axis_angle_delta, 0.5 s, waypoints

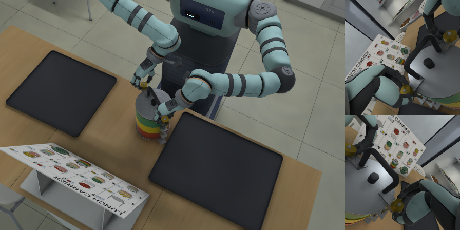R 524 -71 183, 0 0 -100, 83 -56 0, 26, tips 9 19 104, 20 58 105, 5 58 105. L 621 58 184, 0 0 -100, -72 70 0, 20, tips 14 -23 104, 20 -55 105, 5 -56 105. Base. Camera 1118 222 1125, -48 -13 -87, -40 91 8

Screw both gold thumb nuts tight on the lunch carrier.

right position: -0.1 -0.1 0.0; rotation: -0.05 0.11 0.99 0.5; gripper: 2.7; thumb: 0.3 0.0 0.1; index: 0.0 0.1 0.0; middle: 0.0 0.1 0.1
left position: 0.0 0.1 0.0; rotation: 0.01 0.09 1.00 0.5; gripper: 2.7; thumb: 0.0 0.3 0.0; index: 0.0 -0.4 0.0; middle: 0.0 -0.4 0.0
base: 0.0 0.0 0.0
